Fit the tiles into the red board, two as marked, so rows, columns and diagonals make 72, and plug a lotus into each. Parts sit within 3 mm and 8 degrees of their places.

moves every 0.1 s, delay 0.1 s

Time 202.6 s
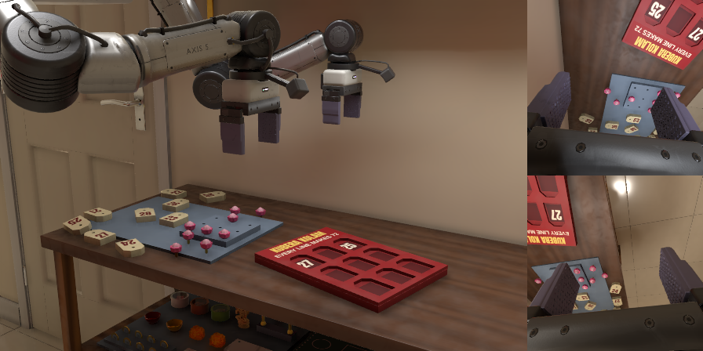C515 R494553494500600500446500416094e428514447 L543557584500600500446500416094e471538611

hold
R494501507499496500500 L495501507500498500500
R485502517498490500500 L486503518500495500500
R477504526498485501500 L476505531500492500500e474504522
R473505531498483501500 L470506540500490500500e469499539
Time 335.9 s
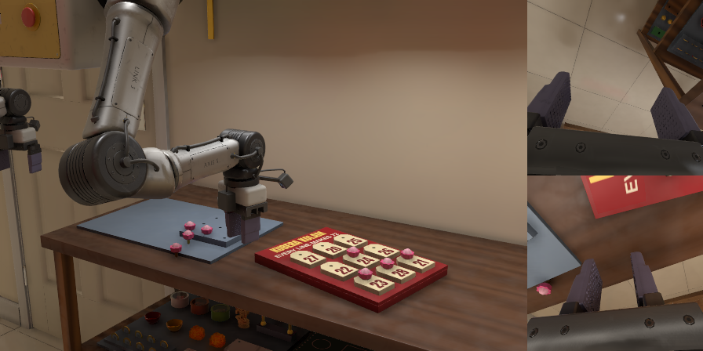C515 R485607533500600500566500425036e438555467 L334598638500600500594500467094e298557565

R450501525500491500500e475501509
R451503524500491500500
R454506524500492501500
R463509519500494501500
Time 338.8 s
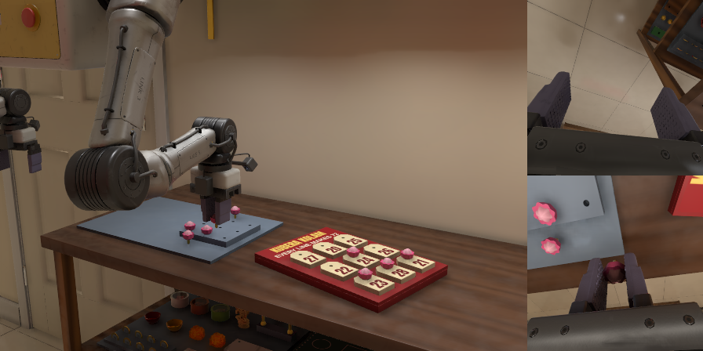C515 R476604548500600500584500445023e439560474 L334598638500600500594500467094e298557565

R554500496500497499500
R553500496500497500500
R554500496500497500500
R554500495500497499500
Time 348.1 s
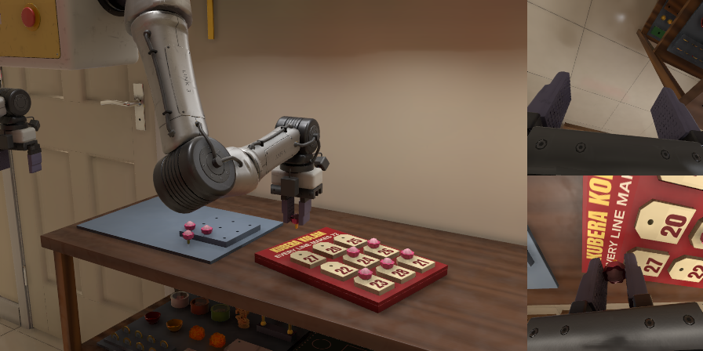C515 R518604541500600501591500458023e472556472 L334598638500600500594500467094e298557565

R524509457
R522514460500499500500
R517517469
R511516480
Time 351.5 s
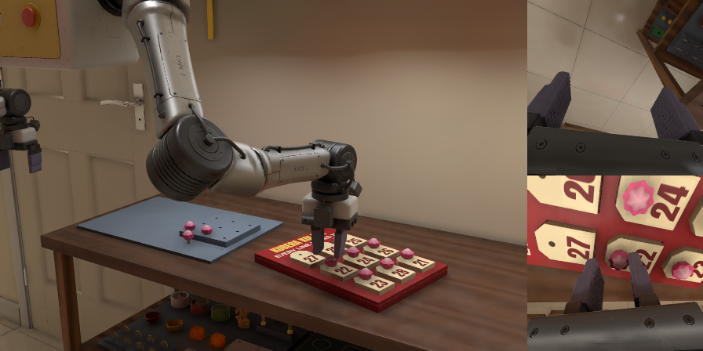C515 R529610520500600500591500458031e472550464 L334598638500600500594500467094e298557565

R454495528500512500500
R453499529500513500500
R456500529500513500500e465518518
R456500528500513500500
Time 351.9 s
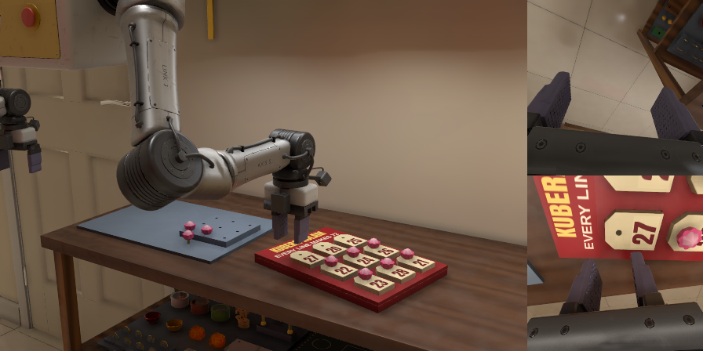C515 R510607532500600500581500442036e460555467 L334598638500600500594500467094e298557565

R455501528500513501500
R455501528500513501500
R455500528500512500500
R455500528500512500500
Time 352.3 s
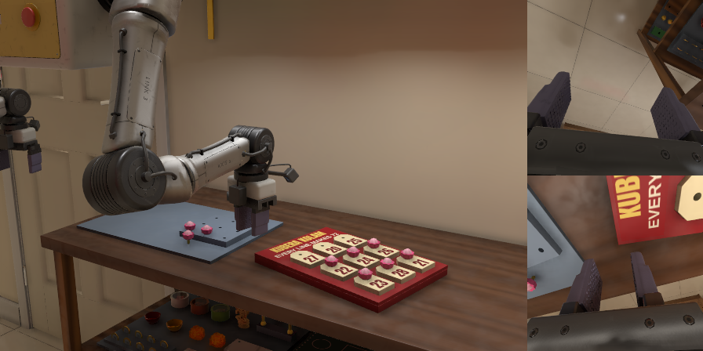C515 R487607545500600500567500426036e440563478 L334598638500600500594500467094e298557565

R455500528500513500500
R455501528500513500500
R456502527500512500500
R458503526500511501500
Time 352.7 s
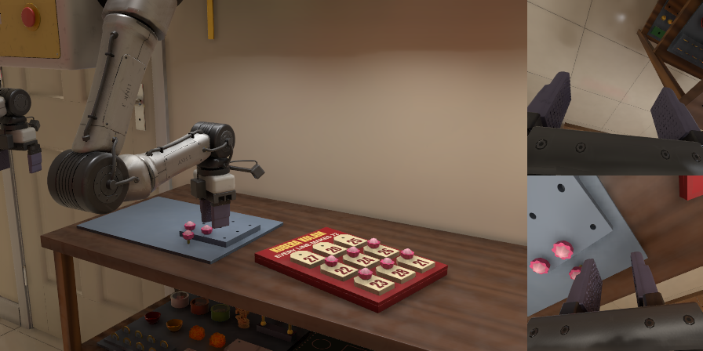C515 R470608556501600500553500415036e427564486 L334598638500600500594500467094e298557565

R466506521500509501500
R475508515501505500500
R487505507501502500500
hold
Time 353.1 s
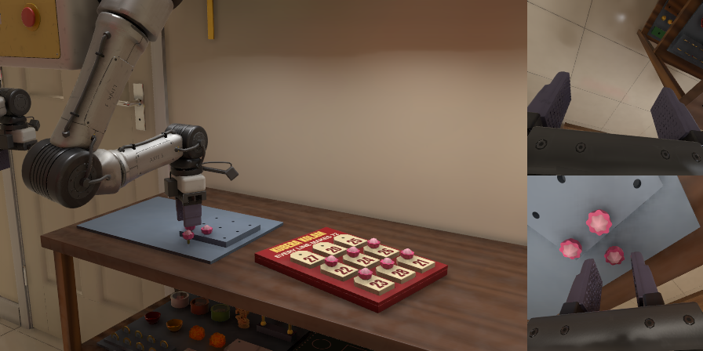C515 R456610564500600500543500410036e413562494 L334598638500600500594500467094e298557565

hold
hold
R500510500
R500519500
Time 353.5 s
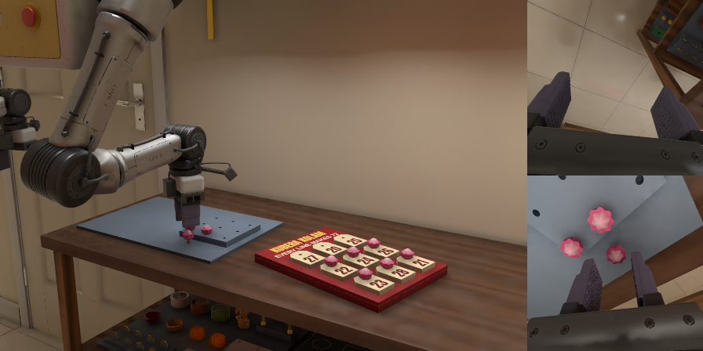C515 R456612564500600500543500410036e414563494 L334598638500600500594500467094e298557565

R500519499
R500514499500500500477
R500509499
R501505500
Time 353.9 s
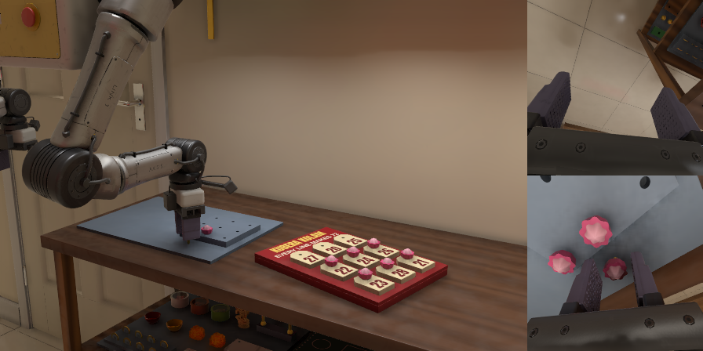C515 R456618564500600500543500410036e414563494 L334598638500600500594500467094e298557565

hold
hold
hold
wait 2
R501486500
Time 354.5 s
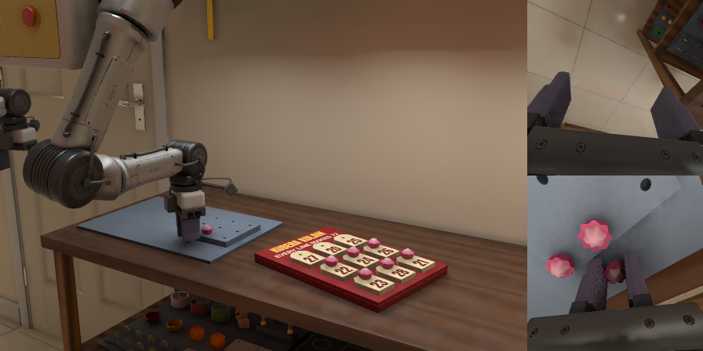C515 R456619564500600500543500410023e414563494 L334598638500600500594500467094e298557565

R505471500
R518466498499501500500
R533469497
R546481496500501500500
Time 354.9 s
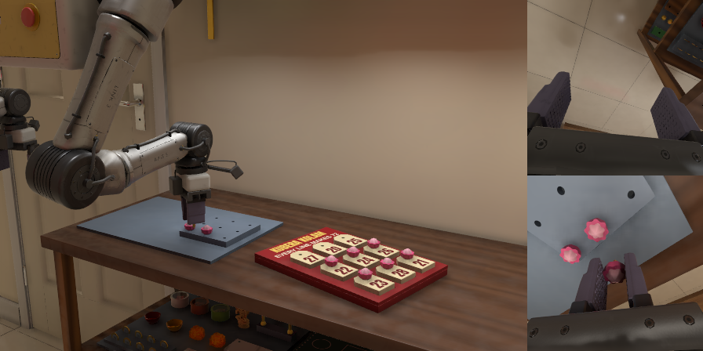C515 R461607563500600500542500409023e415564495 L334598638500600500594500467094e298557565

R553493495500502500500
R555499495
R555500496
R555500495500501499500
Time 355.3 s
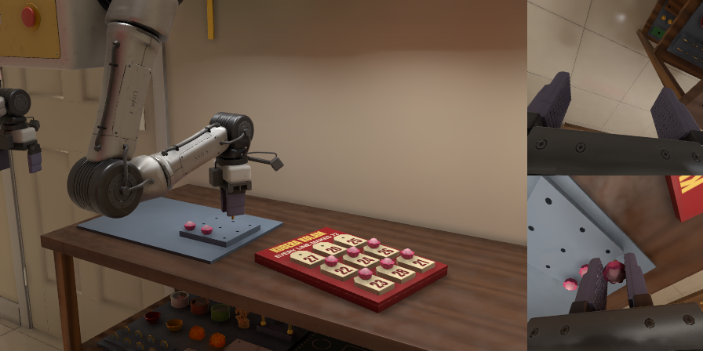C515 R484604562499600500541500409023e430570499 L334598638500600500594500467094e298557565

R555500495500502499500
R554500495
R554500495500501500500
R555500495500502500500
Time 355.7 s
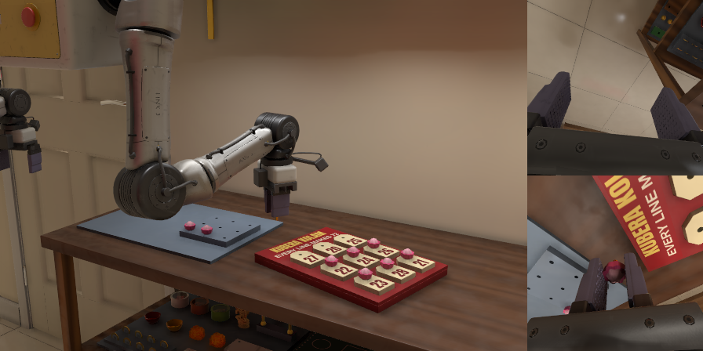C515 R508604560500600500539500408023e448574504 L334598638500600500594500467094e298557565

R555501495
R553507495500501499500
R549514495500501499500
R538517496
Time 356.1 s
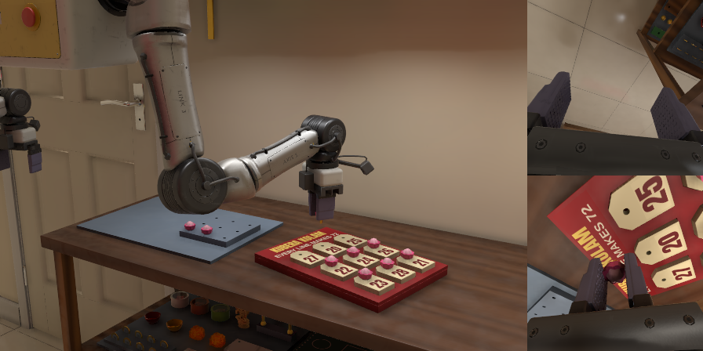C515 R535607558500600500537500407023e470573509 L334598638500600500594500467094e298557565

R525516498
R512511499
R503504500500501500500
hold
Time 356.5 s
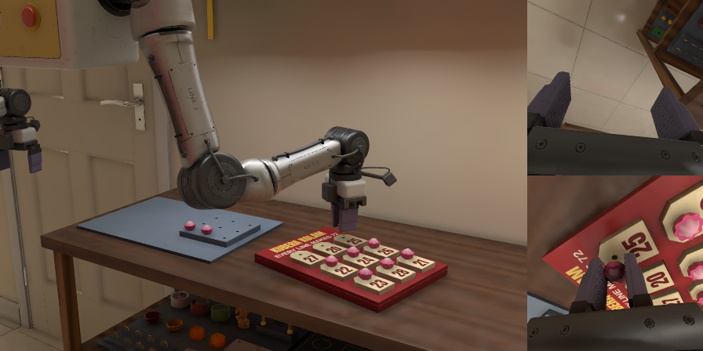C515 R542612557500600500536500407023e475572511 L334598638500600500594500467094e298557565

hold
R499503500500500498500
R498506500501500497500
R498506500
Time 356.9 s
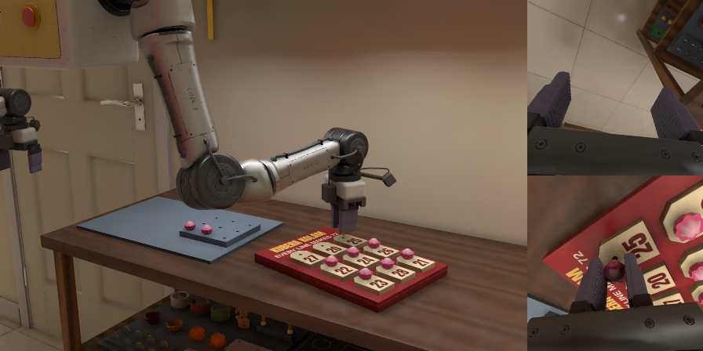C515 R542613557502600500536500407023e474572511 L334598638500600500594500467094e298557565

R499506500500500499500
R500507500
R498510499
R496513499
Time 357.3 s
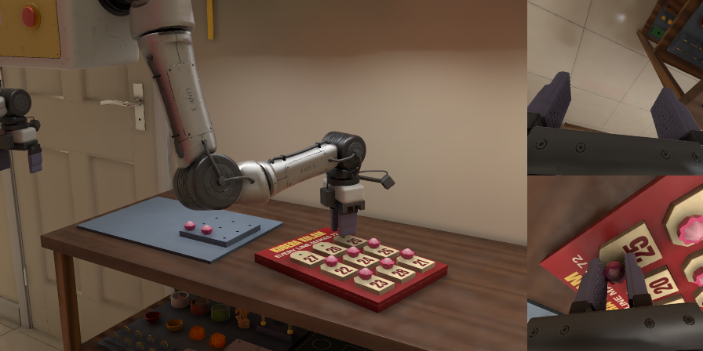C515 R542615557503600501536500407023e473572510 L334598638500600500594500467094e298557565

R495514499
R495512499
hold
R497504500
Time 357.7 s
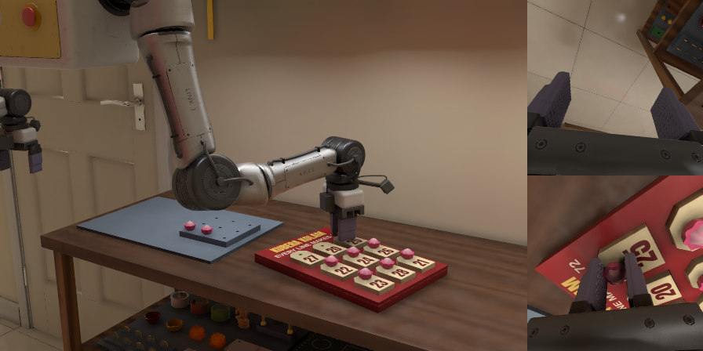C515 R542617557504600501536500407023e472572510 L334598638500600500594500467094e298557565

R498501500500500501510
R499500500500500501508
R500499500
hold
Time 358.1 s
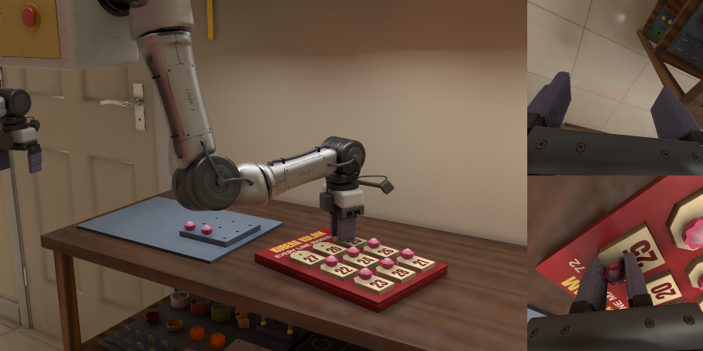C515 R541617557503600501536500407023e473573510 L334598638500600500594500467094e298557565

hold
hold
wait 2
R498486501
R493474502500501500505
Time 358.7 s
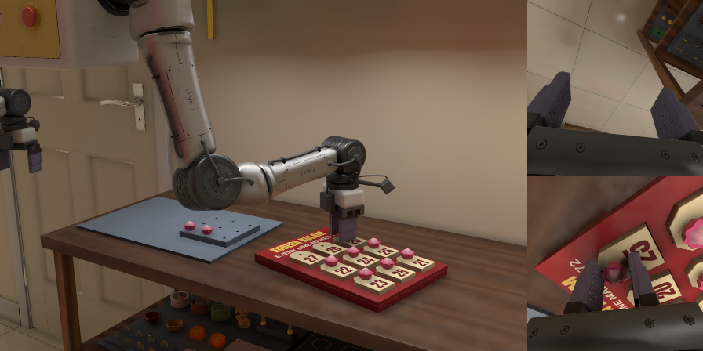C515 R541617557503600501536500407031e473572510 L334598638500600500594500467094e298557565

R476478504500505500500
R457488508500509501500
R447496510500511501500
R446499510500512501500
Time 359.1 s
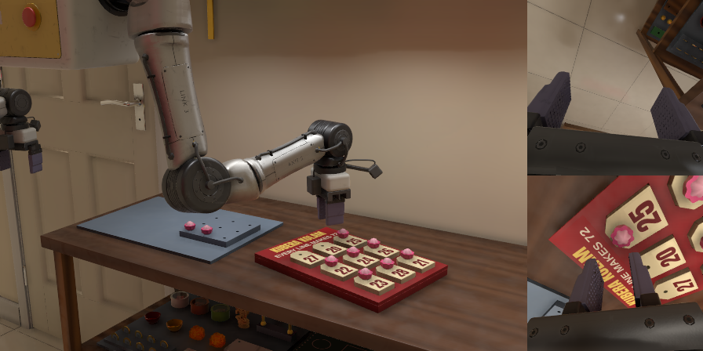C515 R528607560503600501527500404036e461575510 L334598638500600500594500467094e298557565

R447500510500512501500
R448501510499512501500
R447501510499511501500
R447500510500511501500
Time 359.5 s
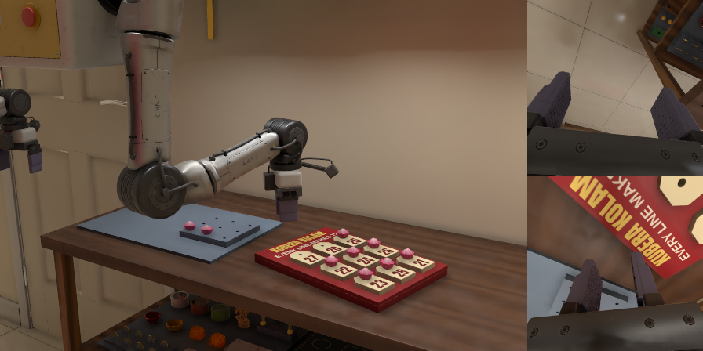C515 R505607564502600500509500400036e440575513 L334598638500600500594500467094e298557565

R448500510500512501500
R448501510500511501500e463490492
R448502511500511501500e478491478
R451502508500511501500e485491475
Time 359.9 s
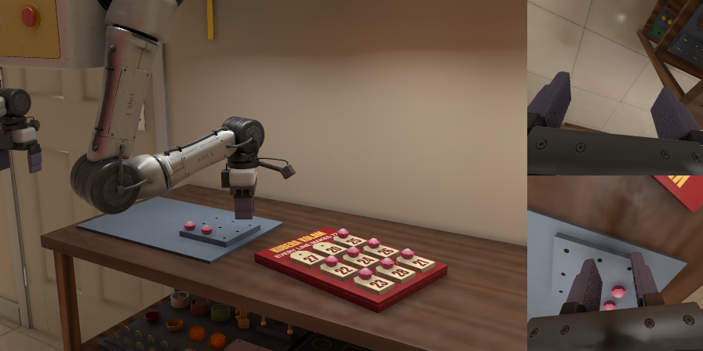C515 R482607568501600500492500400036e423571509 L334598638500600500594500467094e298557565

R460505507501508501500e485492483
R471507506501504501500e490494489
R484505503500502501500e496497494
R496502501
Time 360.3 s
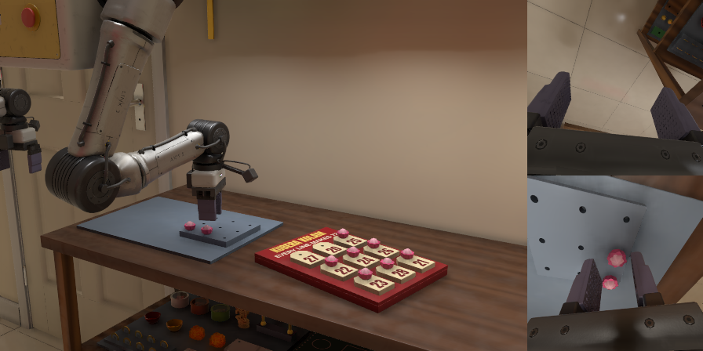C515 R466610571500600500482500402036e419568504 L334598638500600500594500467094e298557565

hold
R501500500
R500502500
R500510499
